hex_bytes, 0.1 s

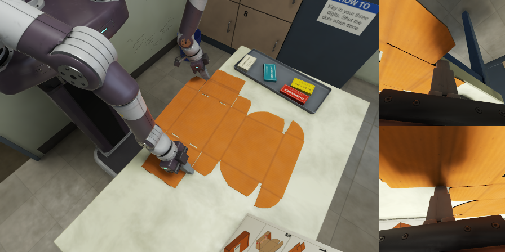R -9 702 227, 52 83 -21, 36 1 93, 0. L 70 703 689, 40 91 -3, 10 -1 100, 0. Base. Camera 1519, -1 86 51, 100 1 0

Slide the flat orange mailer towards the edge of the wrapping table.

88C8207AB7F78267EEFFF8618497D27EF8037C1FFF800800800
